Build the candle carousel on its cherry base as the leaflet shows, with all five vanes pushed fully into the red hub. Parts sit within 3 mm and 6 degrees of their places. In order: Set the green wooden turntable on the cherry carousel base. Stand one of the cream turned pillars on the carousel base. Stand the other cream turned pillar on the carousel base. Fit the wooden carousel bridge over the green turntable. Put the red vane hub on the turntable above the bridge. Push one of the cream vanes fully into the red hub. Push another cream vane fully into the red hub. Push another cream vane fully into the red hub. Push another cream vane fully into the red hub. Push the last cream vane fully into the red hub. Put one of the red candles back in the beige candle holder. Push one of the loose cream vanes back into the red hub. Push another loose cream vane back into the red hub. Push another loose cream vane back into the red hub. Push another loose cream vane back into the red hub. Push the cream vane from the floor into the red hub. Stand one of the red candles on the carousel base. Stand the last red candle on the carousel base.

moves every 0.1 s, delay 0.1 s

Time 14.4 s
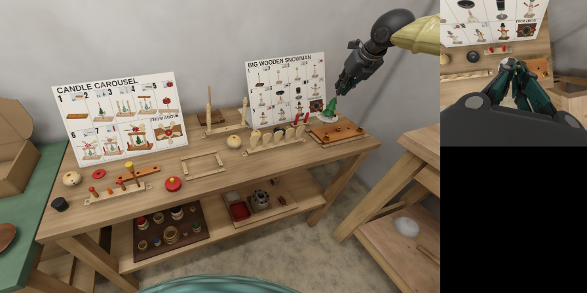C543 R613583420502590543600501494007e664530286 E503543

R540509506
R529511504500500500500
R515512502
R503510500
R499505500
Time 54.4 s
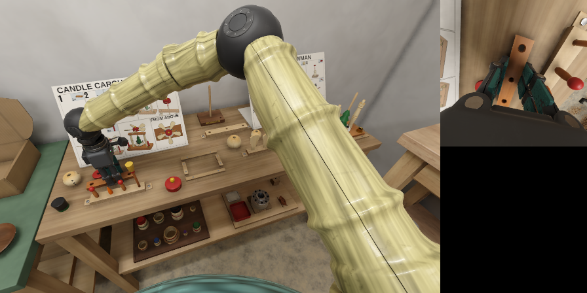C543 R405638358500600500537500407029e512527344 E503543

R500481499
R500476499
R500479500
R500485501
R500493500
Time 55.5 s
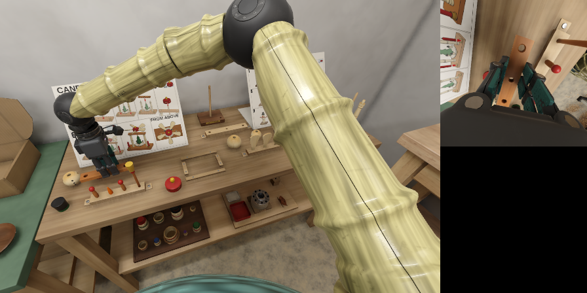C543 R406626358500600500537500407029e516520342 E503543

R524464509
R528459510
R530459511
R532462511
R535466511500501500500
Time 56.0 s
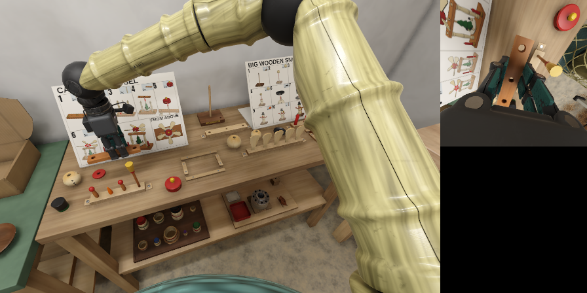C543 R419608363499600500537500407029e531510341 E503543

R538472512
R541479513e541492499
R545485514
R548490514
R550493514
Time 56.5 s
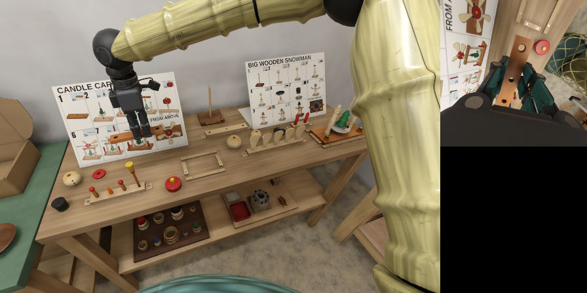C543 R440594370499600500536501407029e553503339 E503543

R550496514
R550497514
R551496515
R551495515e543504493
R551496514500501499500e543506492
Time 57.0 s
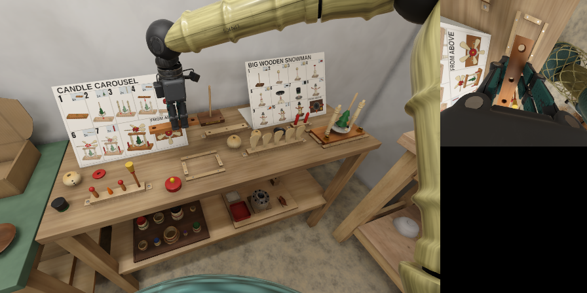C543 R468591378499600500536501407029e578502336 E503543

R551497514
R551497514
R550496514
R551496515
R551496515
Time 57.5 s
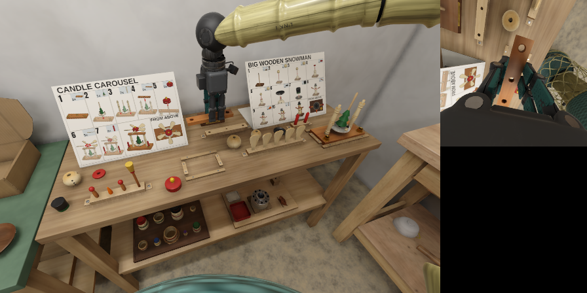C543 R496589386499600500535501406029e601505330 E503543

R550496514499501500500e535509487
R551497514e534511487
R551497514e531509486
R550496514e530509485
R550496514e527509486
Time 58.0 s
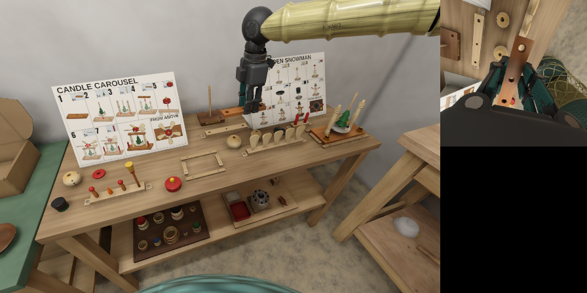C543 R525587395499600499534500406029e621510322 E503543

R551497514e525509486
R551496515e524509486
R550496514e522510487
R550497514500501499500e520510487
R550497514e518509488
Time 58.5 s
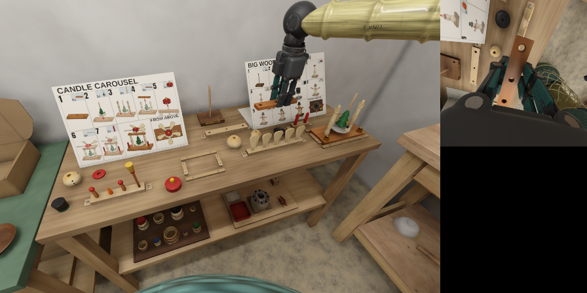C543 R553585403498600500535500406029e635516314 E503543

R550496514e517509489
R550496514
R550496514
R550496514
R550496514
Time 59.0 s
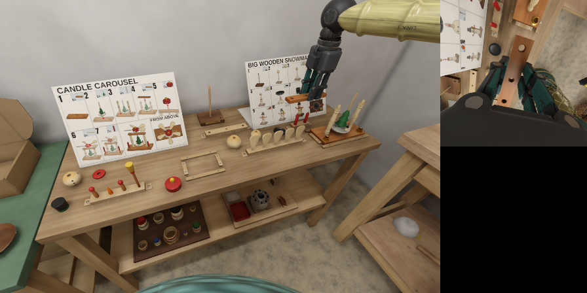C543 R582583411498600499534500406029e645521308 E503543

R550496514500501499500
R550496515
R550496515
R550496514e506510500
R550496514
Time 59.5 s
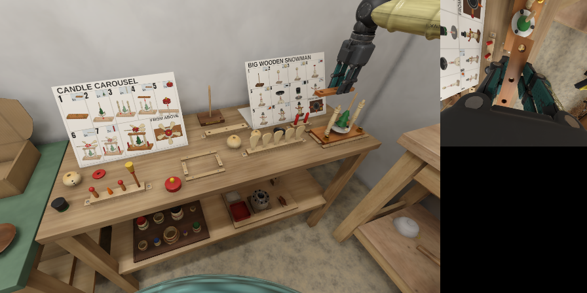C543 R610581420499600499533500406029e649525305 E503543

R549497514
R541501512
R531504509
R517508505
R504510502
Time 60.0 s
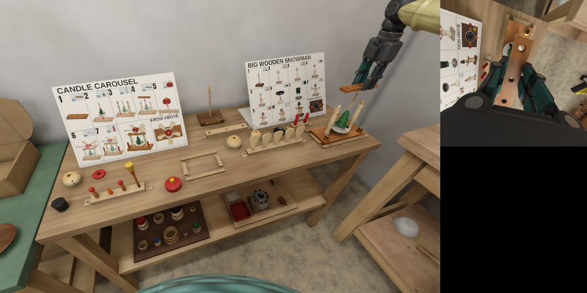C543 R634582426498600499533500406029e650530307 E503543

R498507501
hold
hold
hold
hold
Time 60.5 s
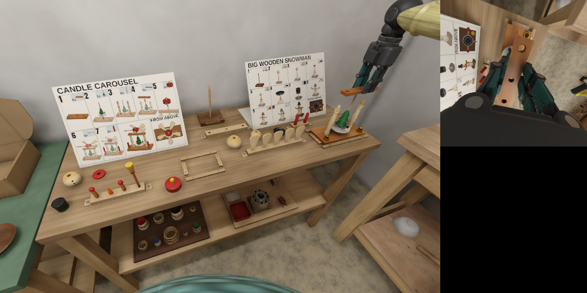C543 R636585427499600500533500406029e651531307 E503543

hold
R498498499
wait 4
R498501501500501500500
R498503501
R498504501
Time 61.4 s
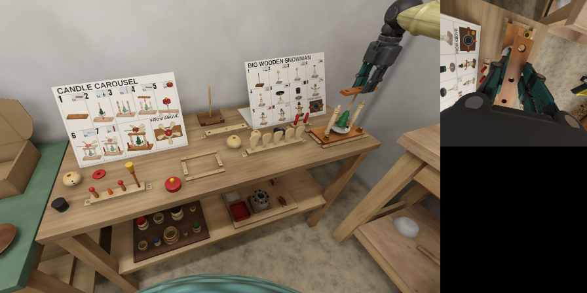C543 R635585427499600500532500405029e651531307 E503543

R499504500
R499505499
R499505499
R499505500
R499505500
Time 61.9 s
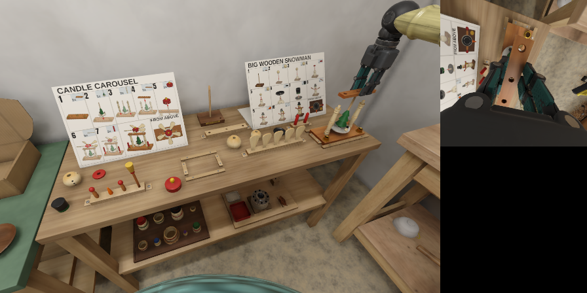C543 R635588427499600500532500405029e651532308 E503543

R499505500
R499505500
R499505499
R499505499
R500504500
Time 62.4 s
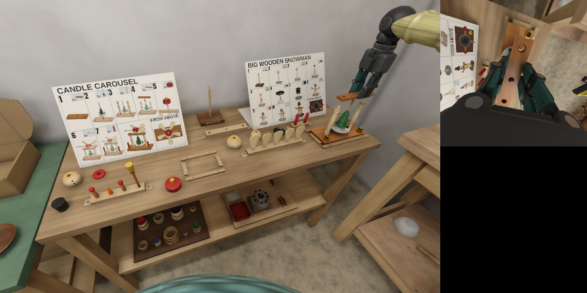C543 R635591427499600500532500405029e651533308 E503543

R500504500
R499505500
R499505499
R499505499
R500504500
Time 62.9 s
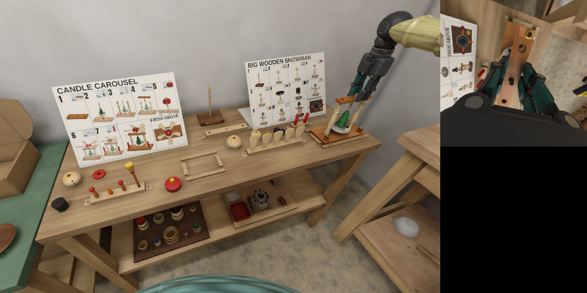C543 R635594427499600500532500405029e652534308 E503543

R500504500
R499505500
R499505499
R499505499
R499505500
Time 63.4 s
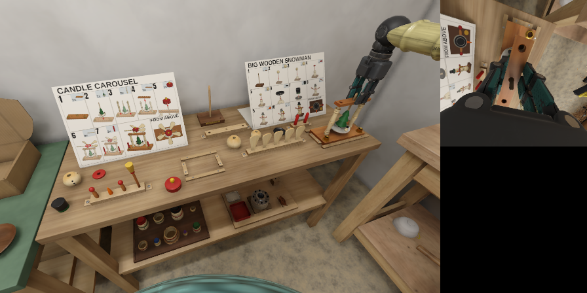C543 R635597427499600500532500405029e652535308 E503543

R499505500
R499505500
R500505499
R500505499
R499504500
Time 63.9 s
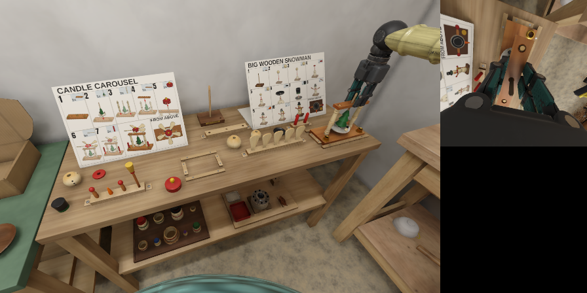C543 R635600427499600500532500405029e653537308 E503543

R499499500
hold
hold
hold
hold
